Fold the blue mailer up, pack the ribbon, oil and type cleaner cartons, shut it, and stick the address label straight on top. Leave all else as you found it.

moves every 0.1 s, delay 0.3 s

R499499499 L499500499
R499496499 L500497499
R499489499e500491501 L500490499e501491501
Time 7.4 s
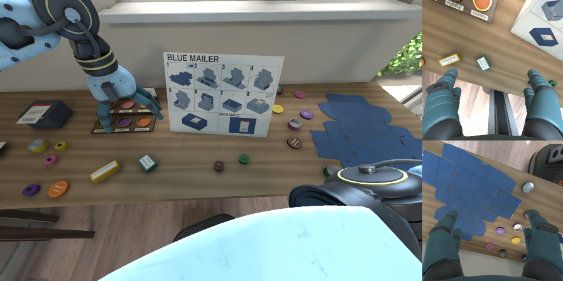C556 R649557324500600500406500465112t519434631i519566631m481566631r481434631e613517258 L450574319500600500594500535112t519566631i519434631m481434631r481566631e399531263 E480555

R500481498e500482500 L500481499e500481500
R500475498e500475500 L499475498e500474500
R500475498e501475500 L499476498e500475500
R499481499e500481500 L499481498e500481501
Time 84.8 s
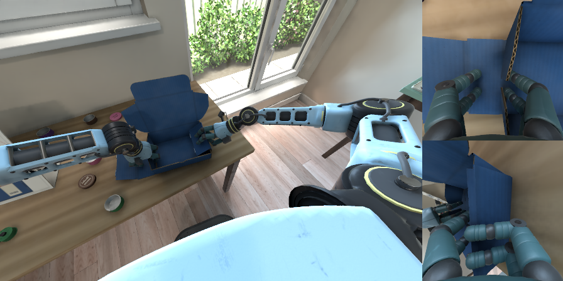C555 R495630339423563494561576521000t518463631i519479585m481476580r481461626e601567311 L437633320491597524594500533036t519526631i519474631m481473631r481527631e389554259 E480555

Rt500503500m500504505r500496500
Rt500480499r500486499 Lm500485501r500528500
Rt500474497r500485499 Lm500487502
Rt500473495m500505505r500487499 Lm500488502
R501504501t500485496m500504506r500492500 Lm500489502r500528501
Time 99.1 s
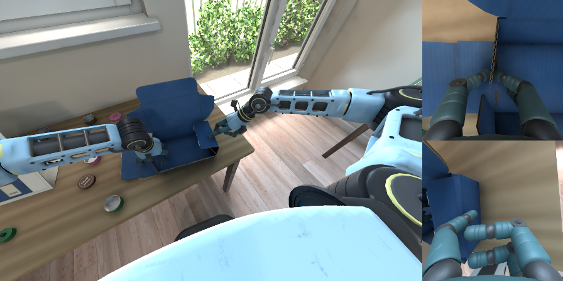C556 R515626345452588505585545528000t517467633i519479585m481478580r481426623e606557307 L446631323492596525595500532000t519505629i519491631m481443631r481534632e394554264 E480555

L500507500502500500500
R501510500 L500509499502500501500
R500507500 L500510500502500501500
R499495500
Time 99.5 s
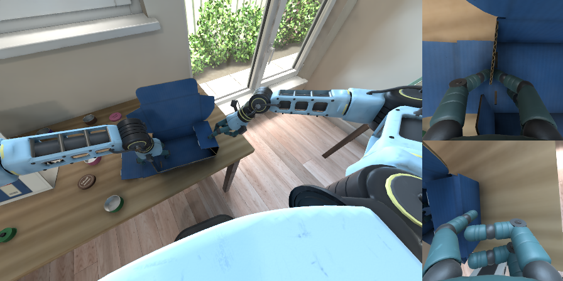C556 R515626345452588505585545528000t517467633i519479585m481478580r481426623e606557307 L446632323491596527595500532000t519505629i519491631m481443631r481534632e393555264 E480555

R497482498502500493500 Lt499500501
R492472489502499491500
R486468477502499489500 Lr500502501
R479476461502499486500 L498507500t499497499r500504501
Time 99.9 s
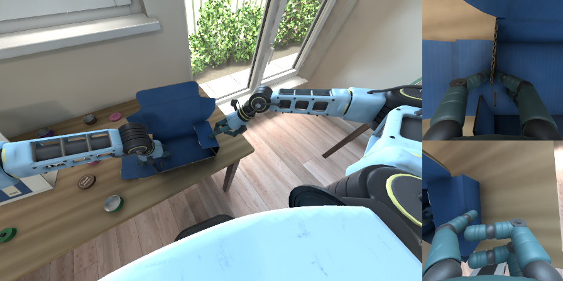C556 R515624345454589505586543528000t517467633i519479585m481478580r481436626e605556307 L446633322491595529595499532000t519506630i519492631m481443631r481533631e393555263 E480555

R474488448501499483500 Lt499493497
R471498441501498481500e455486534 Lt500490495
R470501438500498480500e442485538
R470503439500498480500e432485537
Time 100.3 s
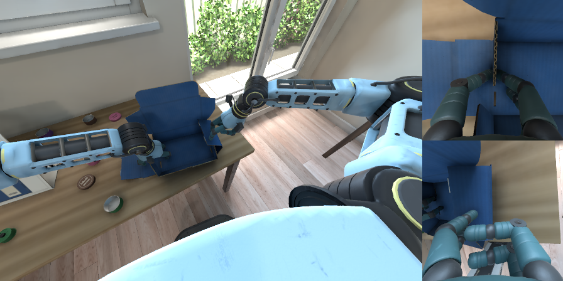C556 R510615333468594507591529529000t517467633i519479585m481478580r481450629e601553311 L446633322492595529595499532000t518509631i519494630m481443631r481533630e393555263 E480555

R471506440500499482500e423489531 Lt501497499r500501501
R474514448501499485500 Lt501495498r500502502
R477521458502499489500 Lt501492497
R481530469502500494500 Lt501489495r500501502
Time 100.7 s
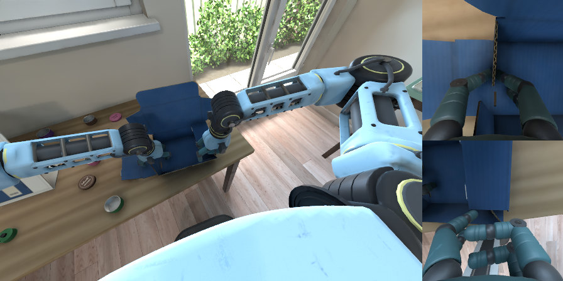C556 R500616312490599507595507531000t517467633i519479585m481478580r481450629e579548324 L446633322492595528595499532000t518508631i519494630m481443631r481533630e393555263 E480555

R485533479503500497500 Lt500486494
R490530493503500500500 Lt500484493m500499500
R493522506503499501500
R494510514
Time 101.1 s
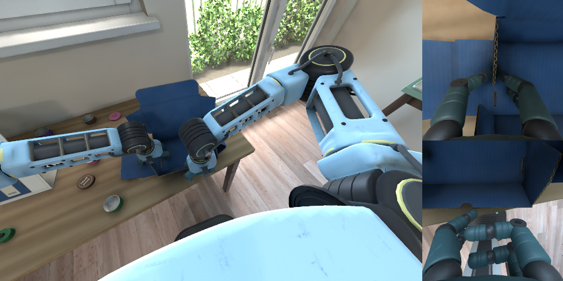C556 R494624300501599510595496531000t517467633i519479585m481478580r481450629e559550328 L446632322492595529595498532000t519508631i519494630m481443631r481533631e393555263 E480555

R494500517501500501500
R494495517 Lt499500499r500502500
R494494516 Lm500501500r500503500
R495496515 Lt499499498r500504500
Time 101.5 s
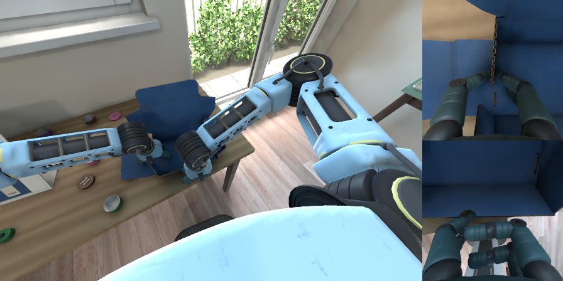C556 R491629303500599513595496532000t517467633i519479585m481478580r481450629e556552328 L446632322492595529595498532000t519505630i519492630m481442631r481533631e393555263 E480555

R495497514 Lt499494497m500502500r500504501
R496499512 Lt500490496r500505502
R496499510 Lt500486495m500501501r500503502
R498500507
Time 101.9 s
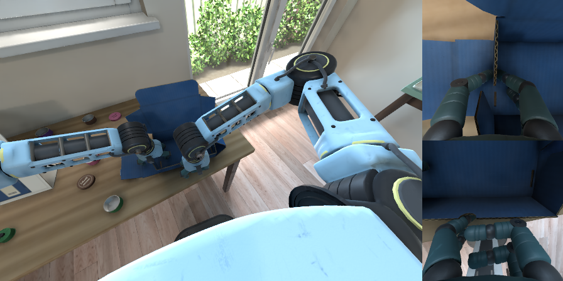C556 R489628308500599513595496532000t517467633i519479585m481478580r481450629e558551328 L446632322492595529595499532000t518510631i519495629m481443631r481534630e393555263 E480555

R499500504
hold
hold
R499501502
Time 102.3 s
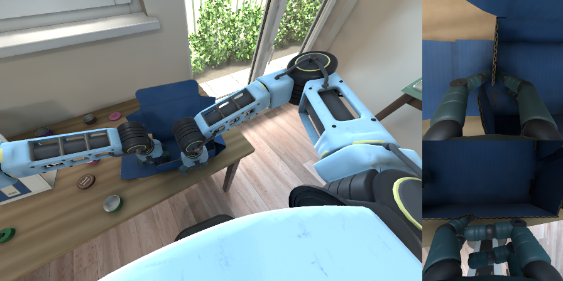C556 R489627311500599513595496532000t517467633i519479585m481478580r481450629e558551328 L446632322492595528595499532000t518507631i519493630m481443631r481534631e393555263 E480555

R499501503
hold
hold
hold
Lt500498499m500505500r500492500
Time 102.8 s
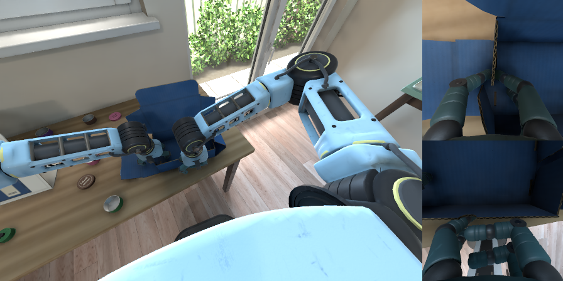C556 R488627311500599513595496532000t517467633i519479585m481478580r481450629e558551328 L446632322492596528595499532000t518507631i519493630m481443631r481534631e393555263 E480555

Lt501497498m500511501r500491501
Lt501495497
Lt501492496
Lt500488495
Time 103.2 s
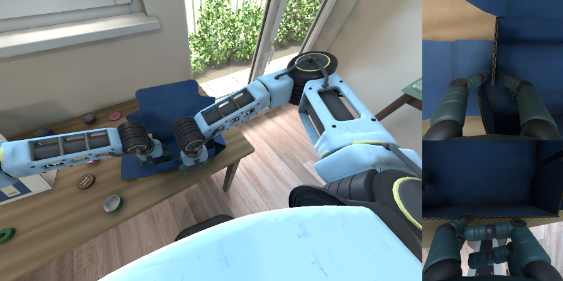C556 R488627311500599513595496532000t517467633i519479585m481478580r481450629e558551328 L446632322492595529595499532000t519509631i519494630m481445631r481533631e393555263 E480555

Lt500486494
Lt499483493
hold
hold
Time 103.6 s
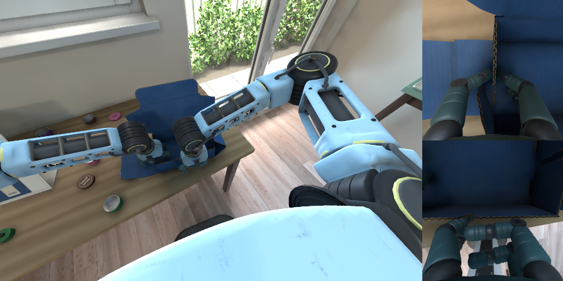C556 R488627311500599513595496532000t517467633i519479585m481478580r481450629e557551328 L446632322492596528595498532000t519507630i519493630m481447631r481532632e393555263 E480555

hold
hold
L499506500
L500504501
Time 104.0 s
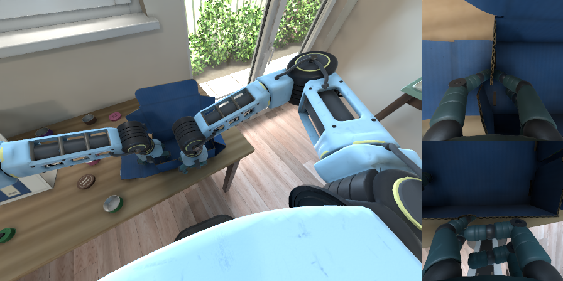C556 R488627311500599513595496532000t517467633i519479585m481478580r481450629e557551328 L446632322492596528595499532000t518505630i519491631m481448631r481532632e393555263 E480555

L501504501
hold
R500500500 Lt500501499
Lt500502499m500504500
Lm500505500
Lt500496497i500510495r500495501
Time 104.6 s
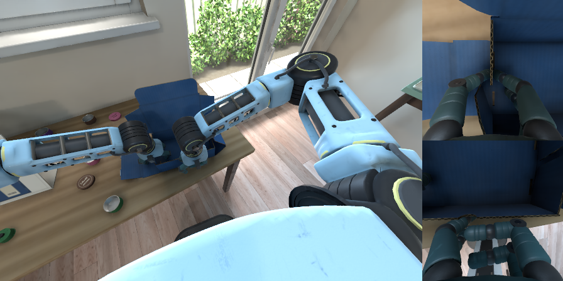C556 R488627311500599513595496532000t517467633i519479585m481478580r481450629e558551328 L447632322492595528595499532000t518505630i519491631m481451632r481529632e394555264 E480555

Lt500491496
Lt500487495i500508496r500496501
hold
hold
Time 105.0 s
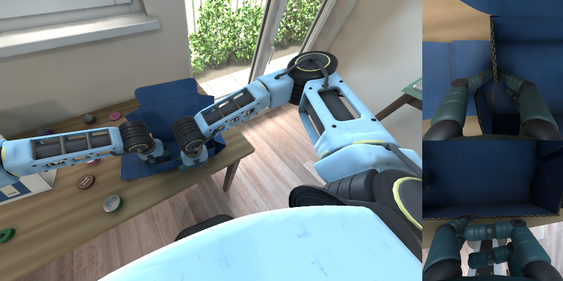C556 R488627311500599513595496532000t517467633i519479585m481478580r481450629e558551328 L447632322492595528595499532000t519510630i519495630m481453632r481529632e394555264 E480555

hold
Lt499498500m500507500r500492499
Lt499496500m500516500r500490500
Lt499494499m500514500
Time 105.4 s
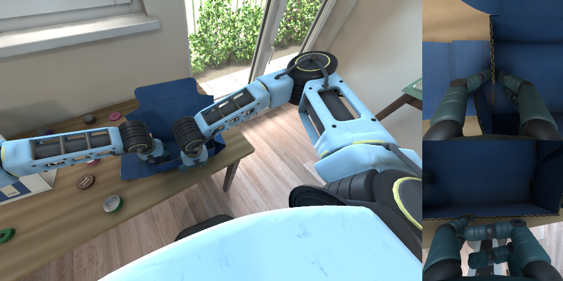C556 R488627311500599513595496532000t517467633i519479585m481478580r481450629e558551328 L447632322492595529595499532000t519507630i519493630m481455632r481529632e394555263 E480555

Lt499491497m500508500r500491500
Lt499489495m500497500r500493499
Lt499488493m500490500r500495500
Lt500487492m500488500r500497500
hold
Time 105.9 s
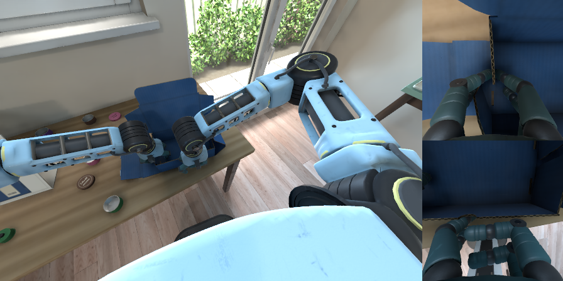C556 R488627311500599513595496532000t517467633i519479585m481478580r481450629e558551328 L447632323492595529595499532000t518507631i519493630m481466632r481527633e394555263 E480555

Lt501500500m500495500
Lm500499500r500496500
hold
Lt500495498i500509496
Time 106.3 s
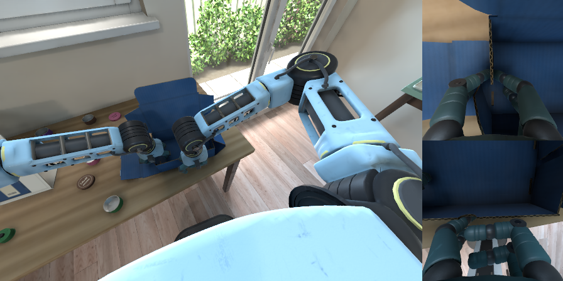C556 R488627311500599513595496532000t517467633i519479585m481478580r481450629e558551328 L447632323492595529595498532000t518505630i519491631m481456632r481527633e394555263 E480555

Lt500492497
Lt499489495m500501500
L498504499498499501500
L498502500496498500500
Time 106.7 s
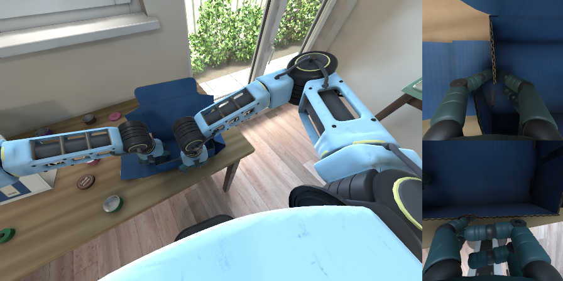C556 R488627311500599513595496532000t517467633i519479585m481478580r481450629e558551328 L447632323492595529595498532000t519508631i519494630m481455632r481527633e394555263 E480555

hold
L499501499t500498499r500495500
Lt500497499r500495500
Lt501495499
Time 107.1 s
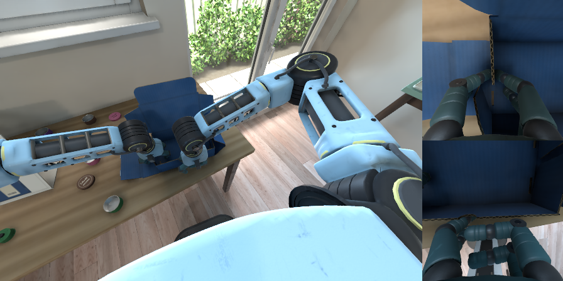C556 R488627311500599513595496532000t517467633i519479585m481478580r481450629e558551327 L447632323492596526594499533000t518507630i519493630m481456632r481526633e394555264 E480555

Lt501492497
Lt500490496m500507499r500493498
Lt499489495m500515500r500489498
Lt499487494m500515500
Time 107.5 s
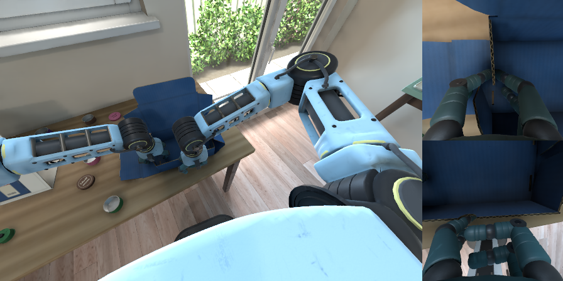C556 R489627311500599513595496532000t517467633i519479585m481478580r481450629e558551327 L447631322492596526594499534000t519508631i519493630m481456632r481523633e394555263 E480555

Lt499487493m500515499
Lt499487493m500515498
Lt499488492m500515497
Lm500515496
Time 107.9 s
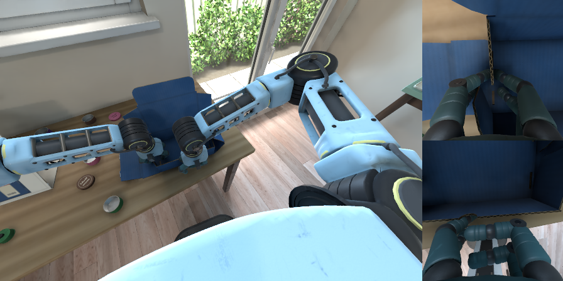C556 R489627311500599513595496532000t517468633i519479585m481478580r481450629e558551327 L447632322491596526594499534000t519505630i519491631m481470632r481513631e394555263 E480555

Lt499490493m500514495
Lt500490494m500514494
hold
hold
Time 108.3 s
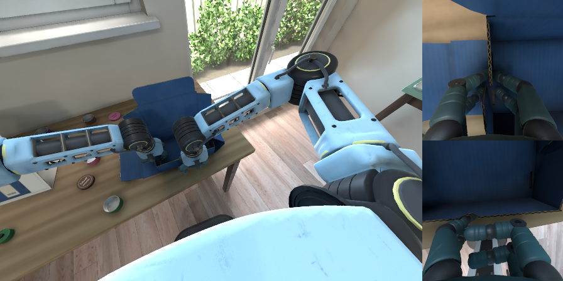C556 R489627311500599513595496532000t517468633i519479585m481478580r481450629e558551327 L447632322491596525594500534000t518505629i519491631m481487628r481512631e394555263 E480555

hold
hold
Lt500501501m500495502
Lt500501502m500492500r500496499
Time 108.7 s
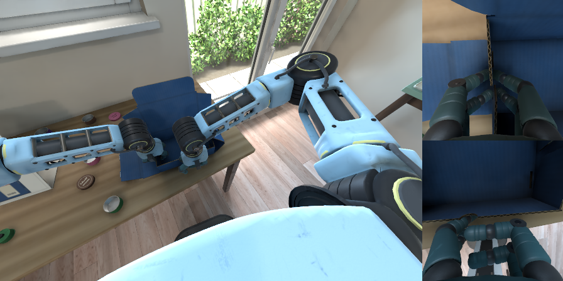C556 R489627311500599513595496532000t517468633i519479585m481478580r481450629e558551327 L447632322491596525594500534000t518505629i519491631m481495625r481512631e394555263 E480555

Lt500501502m500493499r500495499
Lt500497501m500492500
Lt500493498m500490501
Lt500489496i500509496m500490502
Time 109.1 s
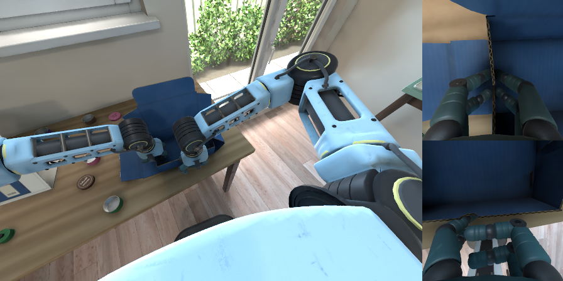C556 R489627311500599513595496532000t517468633i519479585m481478580r481450629e558551327 L447632322491596525594500534000t519509632i519494630m481489625r481510631e394555264 E480555

Lt500487493
hold
hold
hold
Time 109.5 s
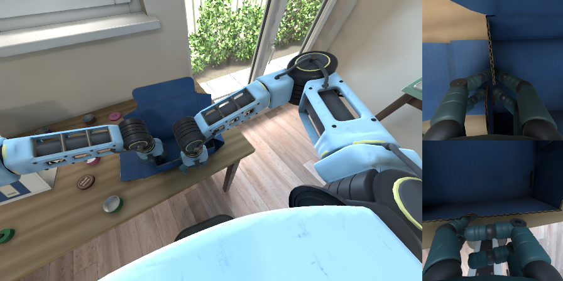C556 R489627311500599513595496532000t517468633i519479585m481478580r481450629e558551327 L447632322492596525594499534000t519507632i519493630m481479626r481507630e394555263 E480555

L499503500502500501500
L498505500503500501500
L498506500t500499499
L498506500t500499498
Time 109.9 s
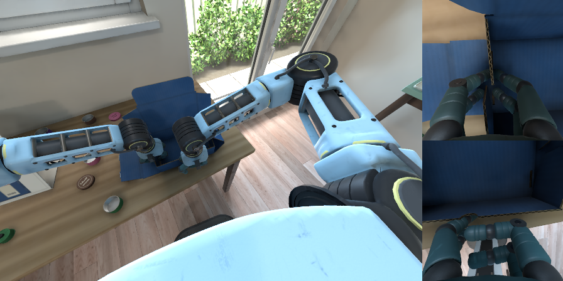C556 R489627311500599513595496532000t517468633i519479585m481478580r481450629e558551327 L447632322491596526594500534000t519506631i519492630m481478626r481507630e394555263 E480555

R499500502 L498507500t499497497r500501501
R498500504 Lt499493495i500508496
R497500505 Lt499489495i500507497r500503502
R497500505 Lt499486494
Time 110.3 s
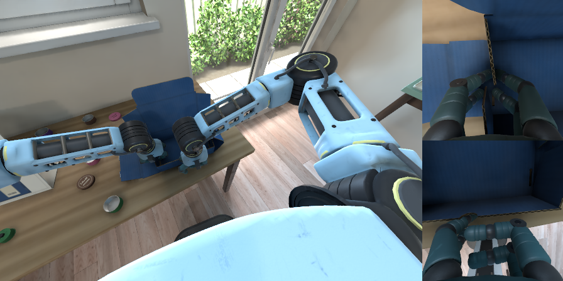C556 R488628311500599513595496532000t517468633i519479585m481478580r481450629e557551328 L446632323491596528594499533000t519509631i519494630m481478626r481506629e394555264 E480555

R498500504
R498500503
hold
R499500502
